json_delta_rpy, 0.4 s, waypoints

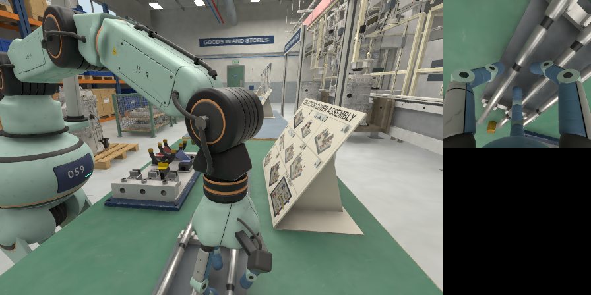R 611 -308 830, -1 -1 -100, -100 -1 1, 46, tips 0 -30 146, 27 16 146, -27 16 147. Base. Camera 646 -556 1120, -14 95 -29, 99 14 -2

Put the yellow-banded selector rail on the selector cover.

{"arm": {"position": {"x": 0.1, "y": -0.1, "z": 0.2}, "grip": 0.13, "thumb": {"thumb_x": 0.0, "thumb_y": 10.9, "thumb_z": 0.3}, "index": {"index_x": -11.9, "index_y": -7.1, "index_z": 0.2}, "middle": {"middle_x": 12.7, "middle_y": -7.0, "middle_z": 0.3}}, "base": {"forward": 0.1, "left": 0.1, "turn_left": 0.0}}
